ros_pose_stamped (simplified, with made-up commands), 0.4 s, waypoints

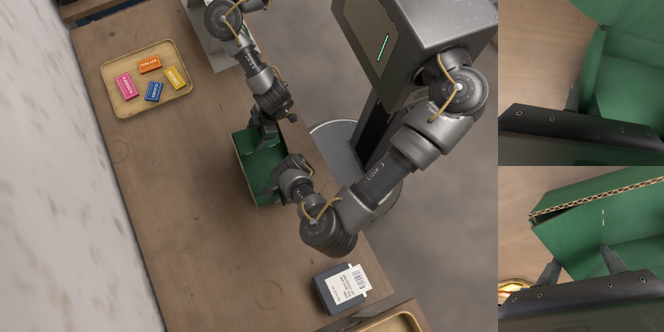R 423 -31 69, 39 -1 -92, 3 100 0, 70. L 424 179 24, 32 0 -95, -3 -100 -1, 9. Base. Camera 557 524 1325, -6 -34 -94, -94 34 -6
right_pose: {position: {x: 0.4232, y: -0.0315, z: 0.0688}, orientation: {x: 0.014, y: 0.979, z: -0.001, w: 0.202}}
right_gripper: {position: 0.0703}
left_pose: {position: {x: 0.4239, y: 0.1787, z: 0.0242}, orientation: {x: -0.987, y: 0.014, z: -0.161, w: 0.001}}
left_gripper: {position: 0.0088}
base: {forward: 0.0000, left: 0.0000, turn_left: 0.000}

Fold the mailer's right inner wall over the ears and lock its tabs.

right_pose: {position: {x: 0.4242, y: -0.0495, z: 0.0403}, orientation: {x: 0.015, y: 0.980, z: -0.001, w: 0.199}}
right_gripper: {position: 0.0383}
left_pose: {position: {x: 0.4238, y: 0.1786, z: 0.0112}, orientation: {x: -0.987, y: 0.019, z: -0.162, w: 0.000}}
left_gripper: {position: 0.0000}
